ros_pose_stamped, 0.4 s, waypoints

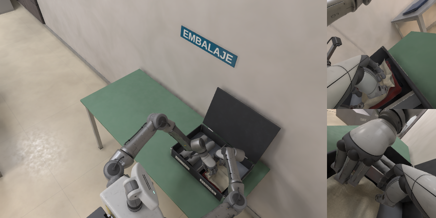R 754 -39 81, 4 -7 -100, 1 100 -7, 18, tips 16 34 134, 25 68 136, 6 68 135, -11 68 132. L 649 -37 81, 7 -12 -99, 2 99 -12, 18, tips 16 -33 134, 25 -68 135, 7 -68 135, -11 -68 131. Base. Camera -144 -363 1603, 47 47 -75, 72 -69 2
right_pose: {position: {x: 0.7539, y: -0.0394, z: 0.0814}, orientation: {x: 0.006, y: 0.999, z: -0.037, w: 0.019}}
right_gripper: {position: 0.0185}
right_thumb: {thumb_x: 0.0157, thumb_y: 0.0335, thumb_z: 0.1344}
right_index: {index_x: 0.0252, index_y: 0.0681, index_z: 0.1356}
right_middle: {middle_x: 0.0064, middle_y: 0.0683, middle_z: 0.1353}
right_ring: {ring_x: -0.0113, ring_y: 0.0681, ring_z: 0.1316}
left_pose: {position: {x: 0.6493, y: -0.0375, z: 0.0809}, orientation: {x: 0.006, y: 0.998, z: -0.061, w: 0.036}}
left_gripper: {position: 0.0183}
left_thumb: {thumb_x: 0.0157, thumb_y: -0.0332, thumb_z: 0.1341}
left_index: {index_x: 0.0247, index_y: -0.0677, index_z: 0.1352}
left_middle: {middle_x: 0.0066, middle_y: -0.0677, middle_z: 0.1351}
left_ring: {ring_x: -0.0111, ring_y: -0.0682, ring_z: 0.1311}
base: {forward: 0.0000, left: 0.0000, turn_left: 0.000}

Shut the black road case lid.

right_pose: {position: {x: 0.7533, y: -0.0409, z: 0.1537}, orientation: {x: 0.006, y: 1.000, z: -0.021, w: 0.015}}
right_gripper: {position: 0.0183}
right_thumb: {thumb_x: 0.0157, thumb_y: 0.0329, thumb_z: 0.1345}
right_index: {index_x: 0.0252, index_y: 0.0680, index_z: 0.1356}
right_middle: {middle_x: 0.0064, middle_y: 0.0685, middle_z: 0.1351}
right_ring: {ring_x: -0.0113, ring_y: 0.0682, ring_z: 0.1316}
left_pose: {position: {x: 0.6495, y: -0.0379, z: 0.1532}, orientation: {x: 0.003, y: 0.999, z: -0.034, w: 0.037}}
left_gripper: {position: 0.0178}
left_thumb: {thumb_x: 0.0155, thumb_y: -0.0333, thumb_z: 0.1341}
left_index: {index_x: 0.0248, index_y: -0.0683, index_z: 0.1352}
left_middle: {middle_x: 0.0067, middle_y: -0.0680, middle_z: 0.1349}
left_ring: {ring_x: -0.0111, ring_y: -0.0683, ring_z: 0.1311}
base: {forward: 0.0000, left: -0.0002, turn_left: 0.000}
